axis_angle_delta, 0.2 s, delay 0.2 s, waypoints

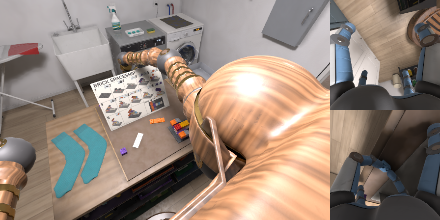R 826 -549 887, 0 0 -100, -84 54 0, 25, tips 0 -22 163, 132 0 168, 0 22 163, -132 0 169. L 554 476 1067, 0 0 -100, 0 -100 0, 195, tips 0 110 179, 110 0 179, 0 -110 179, -110 0 179. Base. Head -50 48. Camera 90 -62 1664, 43 -51 -75, -76 -65 0

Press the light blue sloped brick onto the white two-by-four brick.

right position: 0.0 -0.2 0.4; gripper: 1.0; thumb: 0.0 0.7 -0.5; index: -1.2 0.0 0.7; middle: 0.0 -1.2 -0.8; ring: 0.7 0.0 0.4
left position: 0.0 0.0 0.0; rotation: -0.73 -0.69 -0.01 0.1
base: 0.0 0.0 0.0
